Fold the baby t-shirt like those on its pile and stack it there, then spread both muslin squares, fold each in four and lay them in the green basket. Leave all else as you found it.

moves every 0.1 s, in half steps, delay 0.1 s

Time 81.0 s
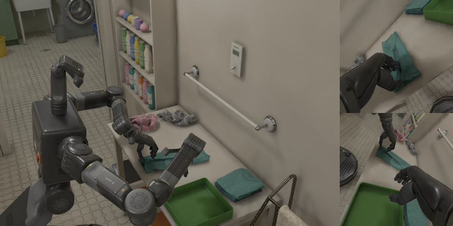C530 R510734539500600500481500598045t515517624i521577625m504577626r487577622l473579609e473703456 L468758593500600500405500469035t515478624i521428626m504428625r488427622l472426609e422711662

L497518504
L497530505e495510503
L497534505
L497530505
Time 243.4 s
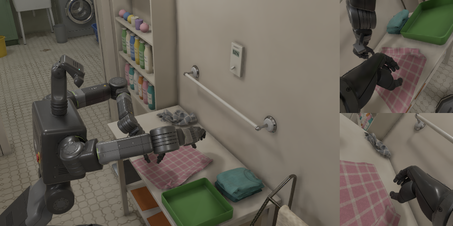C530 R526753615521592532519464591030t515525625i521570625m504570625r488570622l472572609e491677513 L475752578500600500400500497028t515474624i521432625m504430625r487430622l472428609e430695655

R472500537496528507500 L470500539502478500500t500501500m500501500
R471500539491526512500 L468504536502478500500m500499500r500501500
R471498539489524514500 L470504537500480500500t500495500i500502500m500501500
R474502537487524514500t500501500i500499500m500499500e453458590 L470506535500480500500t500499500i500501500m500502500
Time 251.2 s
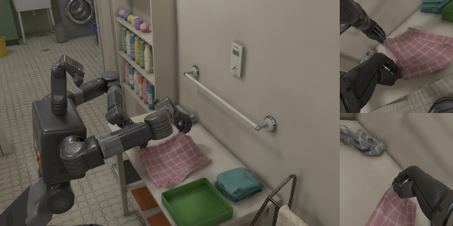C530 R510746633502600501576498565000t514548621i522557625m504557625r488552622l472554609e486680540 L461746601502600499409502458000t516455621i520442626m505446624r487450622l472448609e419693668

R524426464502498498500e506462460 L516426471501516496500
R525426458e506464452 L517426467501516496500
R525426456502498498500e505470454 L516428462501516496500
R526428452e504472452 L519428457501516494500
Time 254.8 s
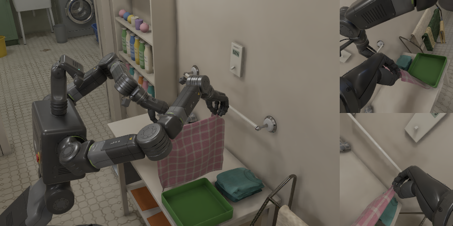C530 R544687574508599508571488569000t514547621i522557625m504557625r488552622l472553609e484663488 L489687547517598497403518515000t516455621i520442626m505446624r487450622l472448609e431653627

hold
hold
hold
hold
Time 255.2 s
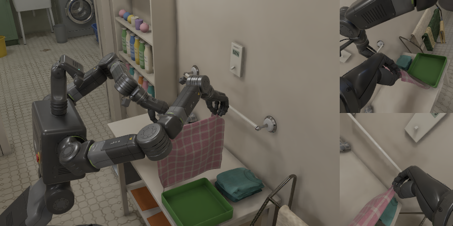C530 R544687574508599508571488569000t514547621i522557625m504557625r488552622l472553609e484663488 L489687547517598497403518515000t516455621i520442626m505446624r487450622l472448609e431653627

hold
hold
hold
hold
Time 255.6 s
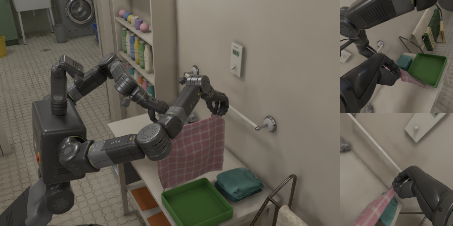C530 R544687574508599508571488569000t514547621i522557625m504557625r488552622l472553609e484663488 L489687547517598497403518515000t516455621i520442626m505446624r487450622l472448609e431653627

hold
hold
hold
hold
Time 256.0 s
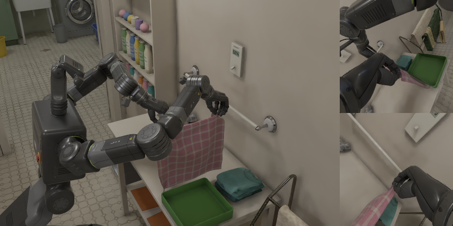C530 R544687574508599508571488569000t514547621i522557625m504557625r488552622l472553609e484663488 L489687547517598497403518515000t516455621i520442626m505446624r487450622l472448609e431653627

hold
hold
hold
hold
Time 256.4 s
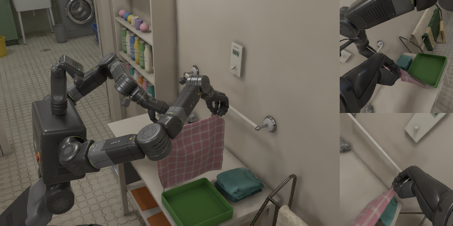C530 R544687574508599508571488569000t514547621i522557625m504557625r488552622l472553609e484663488 L489687547517598497403518515000t516455621i520442626m505446624r487450622l472448609e431653627

hold
R491510512500502500500 L491510512500498502500e494494509
R487524524 L487524524500494502500e492496517
R483534533498504502500 L483532533500492502500e495504523
R482536537 L481536535499490504500e497508526
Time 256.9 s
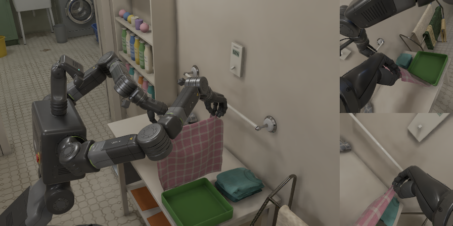C530 R543690576508599508572489568000t514547621i522557625m504557625r488552622l472553609e485663489 L488690550517599497402517513000t516455621i520442626m505446624r487450622l472448609e430652629

R480536539500504502500 L480538539499490504500
R479540541500504502500 L477542540499490504500
R477542544500504500500 L475544544499492504500
R476546548498504500500 L476546548499492504500
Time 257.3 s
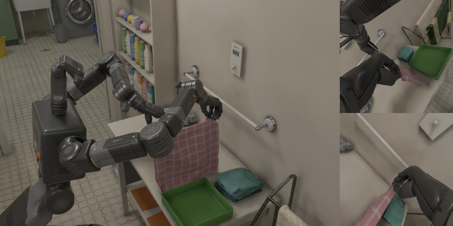C530 R539699584507600506574491566000t514547621i522557625m504557625r488552622l472553609e486664493 L484699558514599498401514505000t516455621i520442626m505446624r487450622l472448609e429654635

R475548552498504502500 L473546552502490502500
R475548554e507502544 L473550554502490502500
R472550555500504502500e507508544 L471550553499492504500
R470550557e506510548 L470552555499492504500e483516543
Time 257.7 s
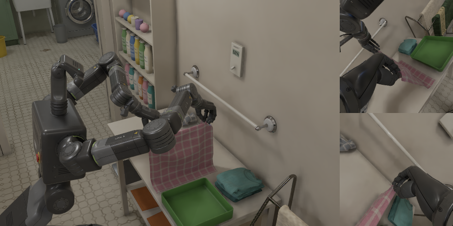C530 R534710597506600505576492564000t514547621i522557625m504557625r488552622l472553609e488666503 L478711570512599499401512498000t516455621i520442626m505446624r487450622l472448609e426659647

R470554555500504502500 L472552555499490504500e484518539
R473550554500504500500 L473550554502490502500
R475556552498504500500 L473556552501490504500
R475554552498504500500 L473556550499492504500
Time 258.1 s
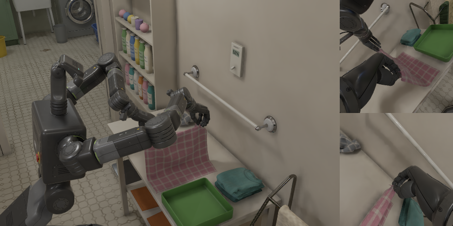C530 R529721606505600504578493562000t514547621i522557625m504557625r488552622l472553609e489667510 L473721580510599499401510492000t516455621i520442626m505446624r487450622l472448609e424662653

R475554550500504502500 L475556550499492504500
R476554548500504502500 L473554550499490504500
R476554546 L476554546501490504500e483524533
R476554546498504500500e494524556 L477554544502490502500
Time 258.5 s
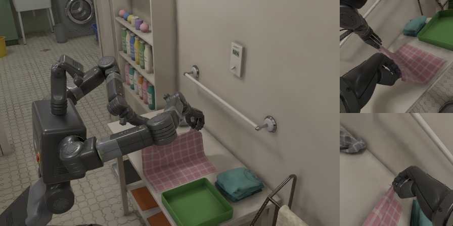C530 R524733617504600503580495560000t514547621i522557625m504557625r488552622l472553609e489673521 L468733590508600499401507485000t516455621i520442626m505446624r487450622l472448609e420670661

R479552543498504502500e493524556 L477554544502492502500
R478550545500504502500e491526555 L477552544500492502500
R479552541500504502500 L477552540499490504500
R479550541 L480550539499490504500
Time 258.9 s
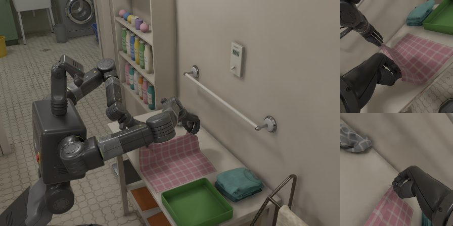C530 R519744626503600502581497558000t514547621i522557625m504557625r488552622l472553609e488678532 L464744599506600500402506479000t516455621i520442626m505446624r487450622l472448609e416675667

R482548537500504500500 L480548537501490504500
R482546535500504500500 L482546535502490502500
R483542533500504502500 L483544533500492502500
R483542531498504502500 L483542531499492504500e482524517
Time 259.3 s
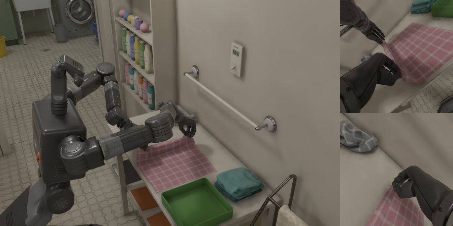C530 R516755634502600501583498556000t514547621i522557625m504557625r488552622l472553609e486685542 L460755607504600500404503472000t516455621i520442626m505446624r487450622l472448609e413683672

R484540529 L484540529499490504500e485520513
R486536526500504500500 L486536528502490502500
R489532524500504500500e483544531 L487534524502490502500
R490530520500504502500e485548525 L488530520500492502500
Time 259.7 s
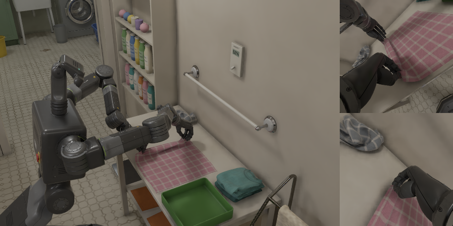C530 R512764641501600500584499553000t514547621i522557625m504557625r488552622l472553609e481694552 L457764614501600500406501465000t516455621i520442626m505446624r487450622l472448609e409689676

R494518511e490532518 L491518512500494502500
Re496512507
R498496498
hold
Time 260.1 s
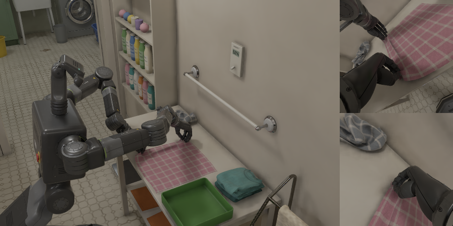C530 R512766643500600499585500553000t514547621i522557625m504557625r488552622l472553609e480697553 L456767616500600499407500463000t516455621i520442626m505446624r487450622l472448609e408691677

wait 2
L500498498
R500498498 L503498496
hold
R500498498
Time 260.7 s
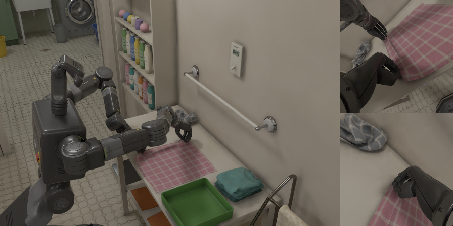C530 R512767643500600500585500553000t514547621i522557625m504557625r488552622l472553609e480698553 L456767616500600500407500463000t516455621i520442626m505446624r487450622l472448609e408691677

hold
hold
R500502500 L496502499
R500506502e495518505 L496506501
R500508502e495524505 L494508501
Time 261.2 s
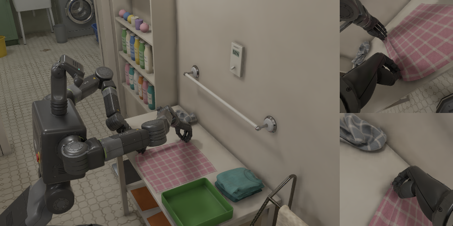C530 R512767643500600500585500553000t514547621i522557625m504557625r488552622l472553609e480698554 L456767616500600500407500463000t516455621i520442626m505446624r487450622l472448609e408691677

R500506502e495522505 L494508501
R502504502t503513494i499487495m500493497r500501500l500502500e495518505 L494506499t502485493i500515494m500504498r500498500l500498500
R504502501t502498500i499496498m500499499r500505500l500506500e496516507 L493502496t500499500i501506498m499499500r500494500l500494500
R506500501t501488503i499501500m500502500r500508500l501506500e497516504 L493500496t499510503i501500500m499496501r500493500l499493500
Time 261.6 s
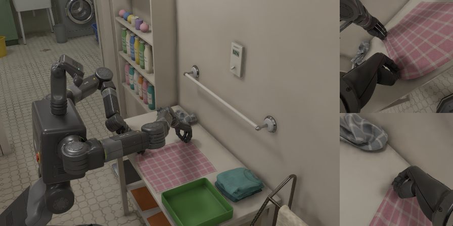C530 R512768644500600500585500553000t514547621i522557625m504557625r488552622l472553609e479702554 L456768617501600500407500463000t516455621i520442626m505446624r487449622l472447609e407692677

Rt501487504i499502500l500506500e497516504 L493500496t499511503m500496501r500493500l500494500
R504498501t501486503i500505500m500505500r500506500l500506500 L493500496t499513502i500497499m500495500r500494500l500494500
R504498501t501489502i500505500m500505501e495512505 L491500494t500505501i500498499m500498500r500497500l501497500
R504498501t501489501i500506500m500506501r500505500l500505500e495516505 L493500494t500505500i499494499m500496500r500495500l501495500
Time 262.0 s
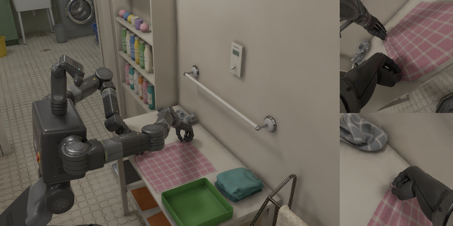C530 R513769645500600499585500553013t515533624i521560625m504560625r488561622l472562609e478705555 L454769616500600500407500463012t515467624i521440625m504440625r487440622l472438609e407692677

R502498500t501492501i500503501m500503501e495514503 L495500495i500496500r500497500
R502498500t500492500i500504500m500503500r500504500l500504500e495512505 L495500497t500508500i500495500m500494500r500495500l500495500
R504498501t500494500m500502500r500503500l500503500e495512505 L493500496i500498500r500497500
R504500501t500494500i500504500m500504500r500504500l500504500 L493500496t500509500i500496500m500493500r500495500l500495500
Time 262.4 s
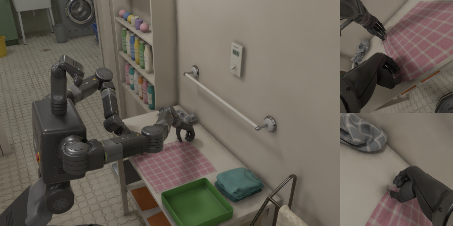C530 R514769645500600499585500553027t515523625i521565625m504565626r487565622l472567609e477707555 L453769616500600500407500463021t515471624i521435625m504435625r487435622l472433609e407692677

R502498500t500496500 L495498495t500508500m500494500r500497500l500497500
Rt500498500 Li500498501
R500496498i500501500r500501500l500502500 L498496498t500504501i500498501m500497501r500499500l500499500
R500488498t500500499r500501500 L498488498t500497500i500499500m500499500r500504500l500503500
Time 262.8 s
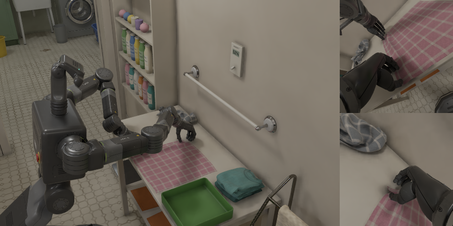C530 R515769646500600499585500553034t515520625i521568626m504568626r487569622l472570609e477707556 L452769615500600499407500463033t515479624i521432625m504429625r487431622l472429609e407692677

R500478498i500501500m500501500r500501500 L500480498t501489499i500502499m500503500
R498472498t500502500r500501500 L500474498t501486497i500505498m500504499r500503500l500503500
R499472496t500503501i500501500m500502500r500501500l500501500 L498474498t501490498i500504499
R498474498i500501500r500501500 L498474498t500498500i500501500m500501500r500499500l500499500
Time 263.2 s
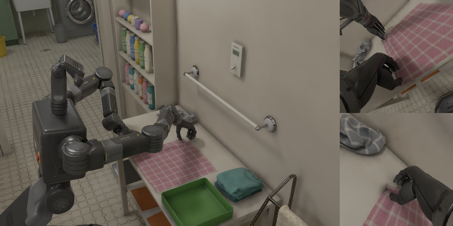C530 R515766646500600500585500553034t515520624i521569626m504569626r487570622l472572609e478706555 L452766615500600500407500463023t516470623i521434624m504431625r487435622l472432609e407691678

R498476498t500502500 L500476498t499506501i500497501m500499500r500496500l500496500
R498484498 L500484498t499510502i500495501m500498501r500495500l500495500
Lr500496500
Lt500505501
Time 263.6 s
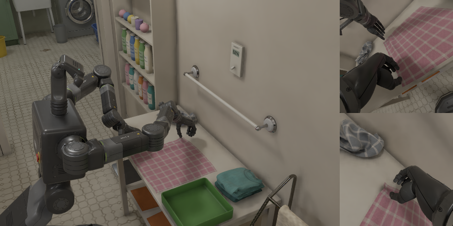C530 R515761646500600500585500553032t515523624i521570626m504571626r487571622l472572609e478704555 L452761615500600500407500463025t515472623i521432625m504431625r487432622l472429609e406688678

Lm500499500r500499500
hold
L493490515t500501500i500499500m500499500r500499500l500499500e479486512
L484478548e438476532
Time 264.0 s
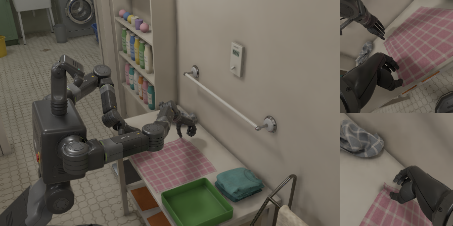C530 R515761646500600500585500553032t515523624i521570626m504571626r487571622l472572609e478704555 L452761616500600500407500463032t515476624i521430625m504430625r487429622l472428609e406688678

L479468573t500502500i500498500m500499500r500498500l500498500e402474547
L477466583m500499500e387482544
L483468582t500502500i500498500m500498500l500498500e386486538
L487470583r500499500e393490525
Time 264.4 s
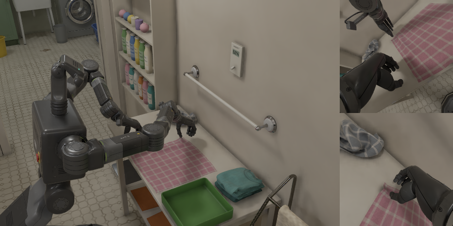C530 R515761646500600500585500553032t515523624i521570626m504571626r487571622l472572609e478704555 L448755631500600499407500463035t515478624i521428625m504428625r487427622l472426609e389684686

L492476580t500502500i500499500m500498500r500499500
L496478579t500501500m500499500l500499500
L498482579t500502500i500498500m500499500r500498500l500498500
L500488578m500499500
